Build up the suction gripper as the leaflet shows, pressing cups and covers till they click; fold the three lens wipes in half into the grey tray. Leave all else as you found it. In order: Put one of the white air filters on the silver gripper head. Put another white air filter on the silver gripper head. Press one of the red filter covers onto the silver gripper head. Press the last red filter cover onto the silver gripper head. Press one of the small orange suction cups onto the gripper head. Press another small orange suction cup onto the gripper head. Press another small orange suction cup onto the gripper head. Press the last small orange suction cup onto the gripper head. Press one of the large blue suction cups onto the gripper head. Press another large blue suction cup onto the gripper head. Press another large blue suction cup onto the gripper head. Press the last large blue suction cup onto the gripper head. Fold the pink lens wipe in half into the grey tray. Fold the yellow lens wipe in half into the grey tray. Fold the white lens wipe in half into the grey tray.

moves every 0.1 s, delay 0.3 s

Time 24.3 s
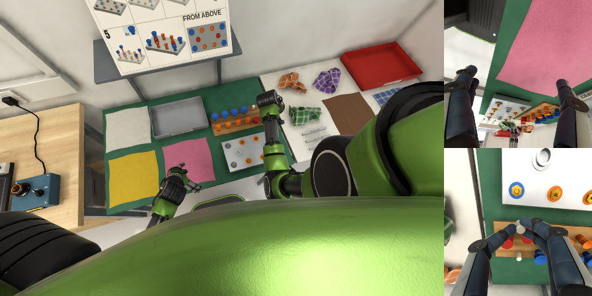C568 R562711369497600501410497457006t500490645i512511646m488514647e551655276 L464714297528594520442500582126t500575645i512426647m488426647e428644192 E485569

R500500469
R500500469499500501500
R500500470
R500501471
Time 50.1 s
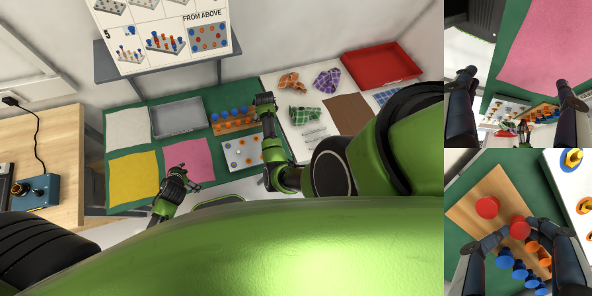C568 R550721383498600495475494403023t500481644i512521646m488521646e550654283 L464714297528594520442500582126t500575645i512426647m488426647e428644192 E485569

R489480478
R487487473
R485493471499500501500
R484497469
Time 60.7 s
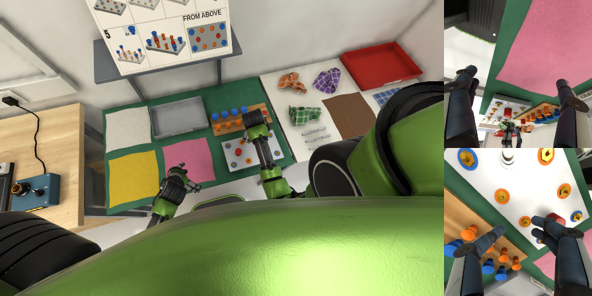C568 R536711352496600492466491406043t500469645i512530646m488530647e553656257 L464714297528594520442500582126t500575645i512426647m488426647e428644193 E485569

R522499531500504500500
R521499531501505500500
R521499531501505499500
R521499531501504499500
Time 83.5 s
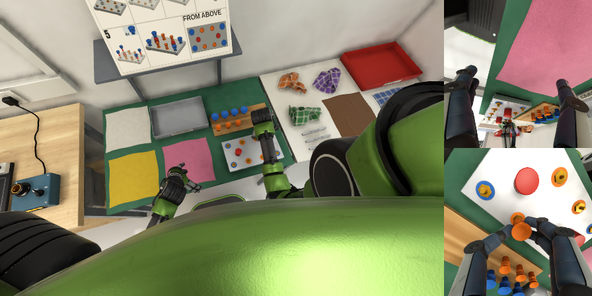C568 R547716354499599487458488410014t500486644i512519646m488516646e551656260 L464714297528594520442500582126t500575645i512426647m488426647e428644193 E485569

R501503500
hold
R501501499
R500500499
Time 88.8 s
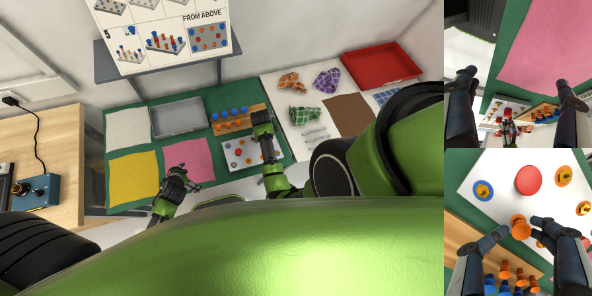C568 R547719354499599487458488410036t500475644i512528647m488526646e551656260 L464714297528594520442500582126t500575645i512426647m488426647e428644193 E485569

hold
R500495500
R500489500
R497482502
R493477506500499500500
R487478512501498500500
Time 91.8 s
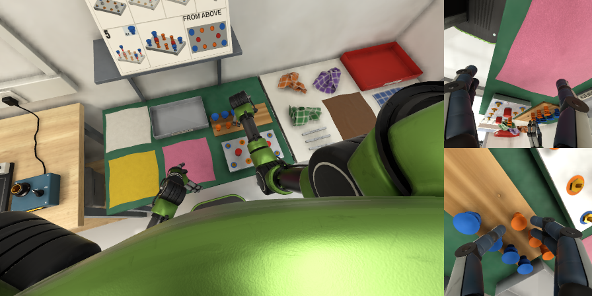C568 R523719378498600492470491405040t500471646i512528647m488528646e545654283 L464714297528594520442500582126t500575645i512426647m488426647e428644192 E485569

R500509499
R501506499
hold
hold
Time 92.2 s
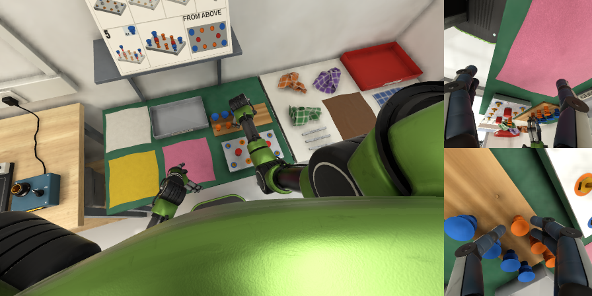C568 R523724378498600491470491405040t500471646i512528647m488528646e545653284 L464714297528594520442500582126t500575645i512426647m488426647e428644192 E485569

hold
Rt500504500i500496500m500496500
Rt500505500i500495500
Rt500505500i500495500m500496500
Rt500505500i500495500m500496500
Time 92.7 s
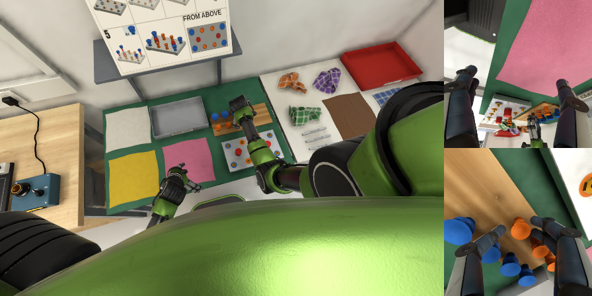C568 R523725377497600492470491405040t500471646i512528647m488528646e545653284 L464714297528594520442500582126t500575645i512426647m488426647e428644192 E485569

Rt500505500i500495500m500496500
Rt500505500i500495500m500496500
Rt500505500i500495500m500496500
Rt500505500i500495500m500496500
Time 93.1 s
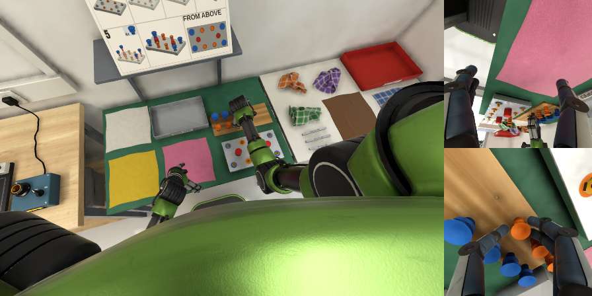C568 R523725377498600492470491405029t500477646i512523647m488524646e545653284 L464714297528594520442500582126t500575645i512426647m488426647e428644192 E485569

Rt500500499i500500499m500496501
Rt500499500m500496501
Rm500495500
Rm500499499
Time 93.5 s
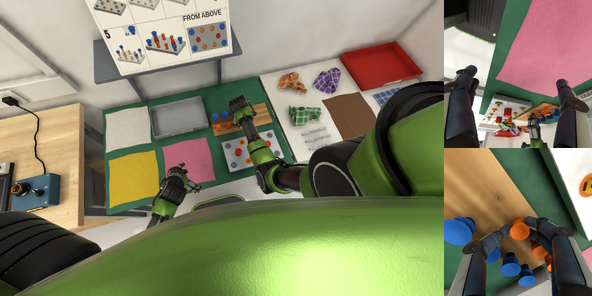C568 R523725377498600492470491405020t500482646i512519647m488519646e545653284 L464714297528594520442500582126t500575645i512426647m488426647e428644192 E485569

Rt500512496i500492498m500492497
Rt500519492i500486496m500487495
Rt500516493i500488497m500489496
Rt500516492i500486495m500486494
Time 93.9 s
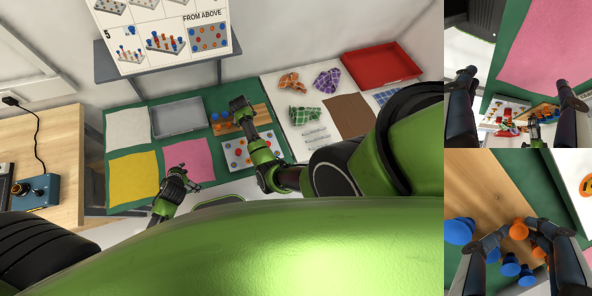C568 R523725377498600492470491405020t500480646i512519646m488516647e545653284 L464714297528594520442500582126t500575645i512426647m488426647e428644192 E485569

Rt500518492i500483494m500484494
hold
R500499500m500484494
Ri500484494
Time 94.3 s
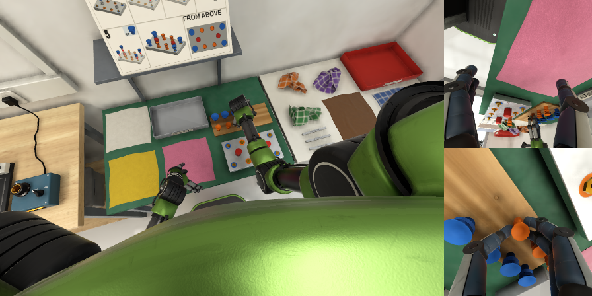C568 R523725377498600492470491405013t500485644i512518646m488514646e545653284 L464714297528594520442500582126t500575645i512426647m488426647e428644192 E485569

hold
R500498500t500518491i500482492m500483492
R500496500t500521489i500480491m500481491
R500492500t500523488i500478490m500479490
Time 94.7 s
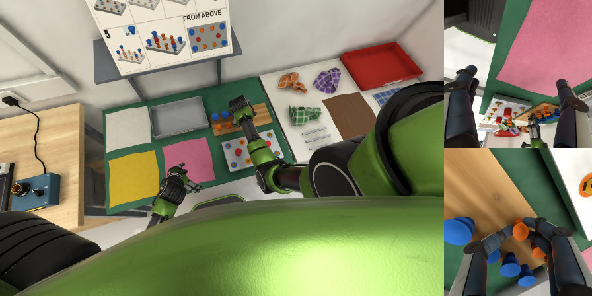C568 R523725377498600491470491405010t500487643i512516646m488513646e545653284 L464714297528594520442500582126t500575645i512426647m488426647e428644193 E485569

R500487499
R501481499m500481491
R501476498
R502472497
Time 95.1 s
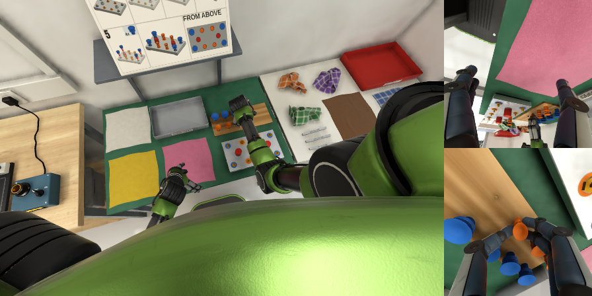C568 R523724378498600491470491405008t500488643i512515645m488512645e545653284 L464714297528594520442500582126t500575645i512426647m488426647e428644192 E485569

R503469495
R505470491500502500500
R509473485499505500500
R513480479499508500500
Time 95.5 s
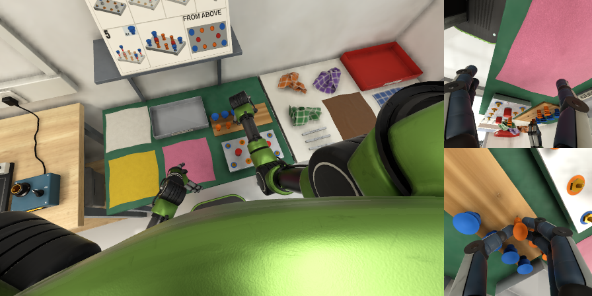C568 R523718378498600492470492405008t500488643i512515645m488511645e545654283 L464714297528594520442500582126t500575645i512426647m488426647e428644192 E485569

R516487475499510500500
R517492473499512500500
R518496471499513500500
R519498471499513500500
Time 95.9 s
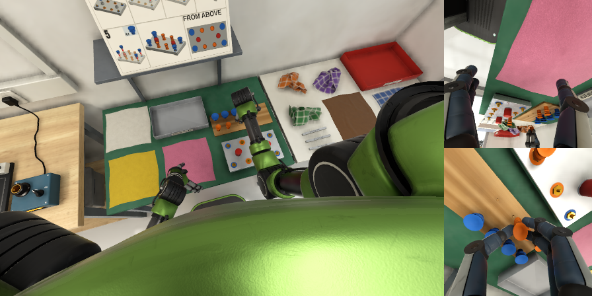C568 R526708373497600492466491406008t500488643i512515645m488511645e546654279 L464714297528594520442500582126t500575645i512426647m488426647e428644192 E485569

R519499471499513500500
R519500471499513500500
R518500471499514499500
R518500471499513499500t500522489i500478489
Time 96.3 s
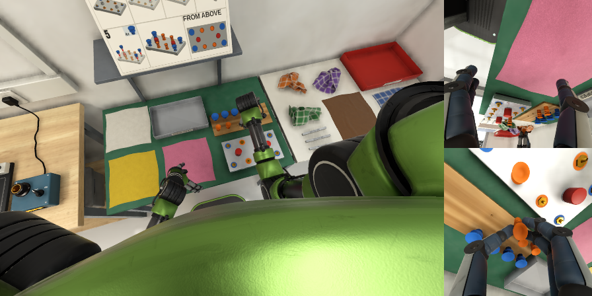C568 R532706364496600491453490412008t500488643i512515645m488511645e549656271 L464714297528594520442500582126t500575645i512426647m488426647e428644193 E485569

R518499471499513499500
R519499471499513500500
R519500470499514500500
R519500471499514500500
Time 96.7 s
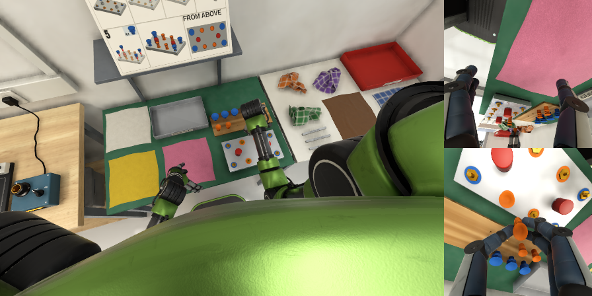C568 R538706355495599491440490421008t500488643i512515645m488511645e551656262 L464714297528594520442500582126t500575645i512426647m488426647e428644193 E485569

R518500471498513500500
R518499471499513500500
R518500471499513500500
R518502471499512499500
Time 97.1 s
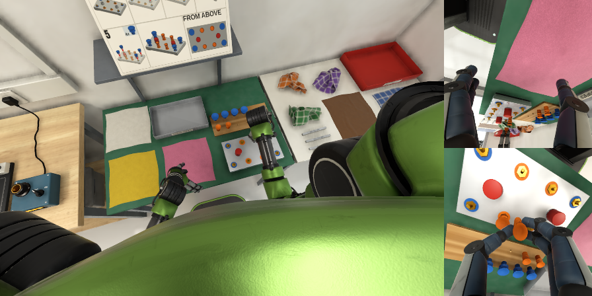C568 R544706345493599491428489431008t500488643i512515645m488511645e553655254 L464714297528594520442500582126t500575645i512426647m488426647e428644193 E485569

R518505472499511499500
R516510474499508500500
R514514478499506500500
R510518484
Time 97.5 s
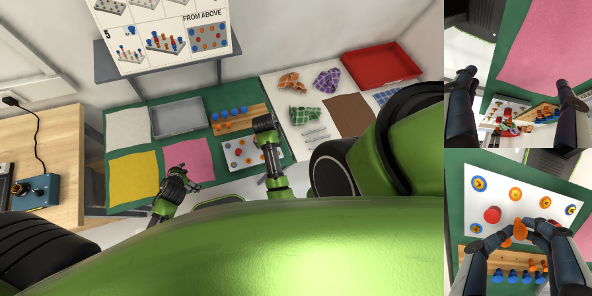C568 R550706336492599492419488443008t500488643i512515645m488511645e554654246 L464714297528594520442500582126t500575645i512426647m488426647e428644193 E485569

R507519489
R503516494
R502512497
R501507499
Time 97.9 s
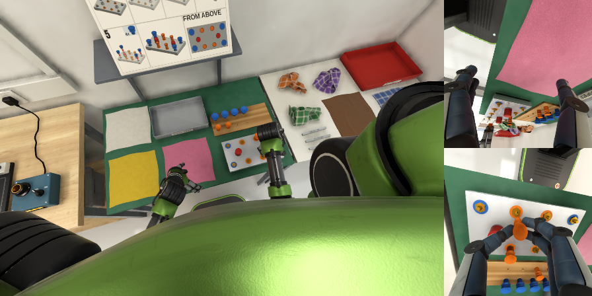C569 R561708324491599491414488450008t500488643i512514645m488511645e559650235 L470712293528594520443500582126t500575645i512426647m488426647e434642189 E485569

hold
hold
hold
R498503500502500499500
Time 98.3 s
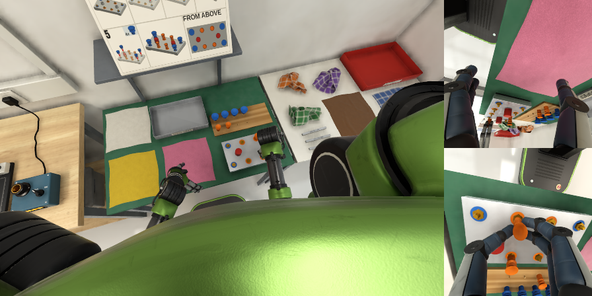C569 R562713323491599491414488450008t500488643i512514645m488511645e559650233 L470712293528594520443500582126t500575645i512426647m488426647e434642189 E485569

R497504500503500499500t500521490i500477489
R497504500503500499500
R499502500502500499500
R500502500
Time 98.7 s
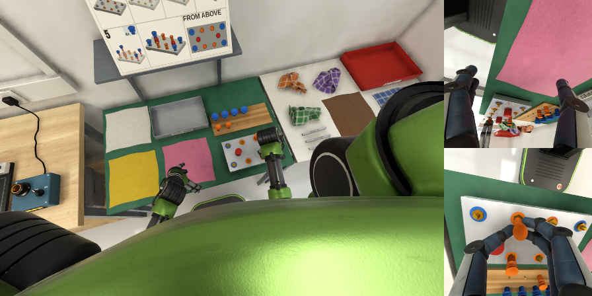C569 R562714323492599492414489450008t500488643i512514645m488511645e559650233 L470712293528594520443500582126t500575645i512426647m488426647e434642189 E485569

R500502499
R500503499
R500503500
R500503500
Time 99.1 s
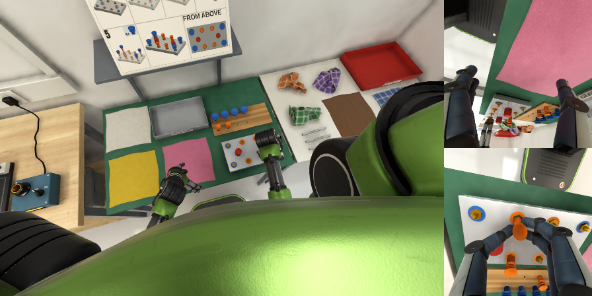C569 R561715323493600494414491450008t500487643i512514645m488511645e560649232 L470712293528594520443500582126t500575645i512426647m488426647e434642189 E485569

R500503500
hold
hold
hold
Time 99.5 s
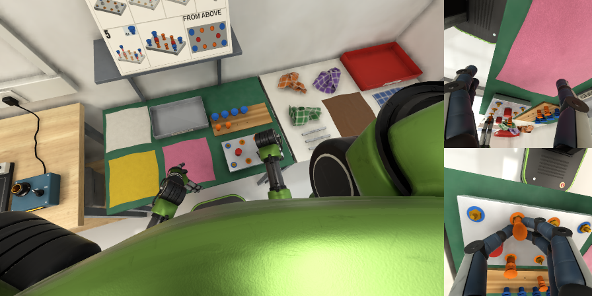C569 R561715323493600494414491450008t500487643i512514645m488511645e560649232 L470712293528594520443500582126t500575645i512426647m488426647e434642189 E485569

hold
hold
hold
R500501500t500523488i500476487m500482491
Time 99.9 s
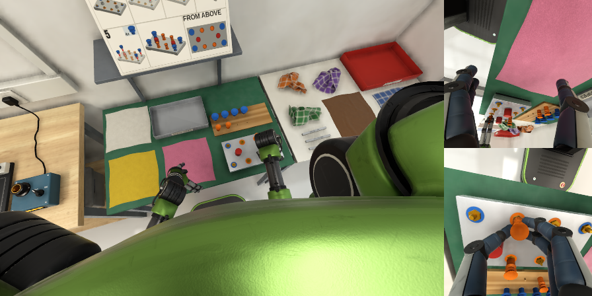C569 R561716323493600494414491450010t500486644i512515645m488511645e560650232 L470712293528594520443500582126t500575645i512426647m488426647e434642189 E485569

hold
R500503500
R500503499
R500504499
R500504499
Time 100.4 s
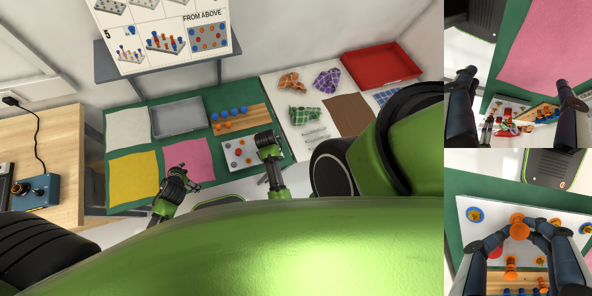C569 R561716323493600494414491450011t500485644i512516645m488511645e560650232 L470712293528594520443500582126t500575645i512426647m488426647e434642189 E485569

R500505499
R500507499
R501508499
R501509499
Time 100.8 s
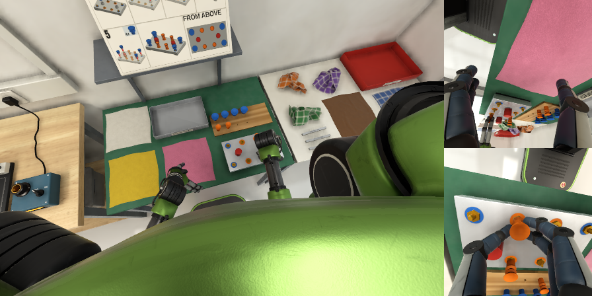C569 R561717323493600494414491450012t500485644i512517645m488512645e560650232 L470712293528594520443500582126t500575645i512426647m488426647e434642189 E485569

R500510499
R500511499t500527485i500477491m500480490
hold
R500512498
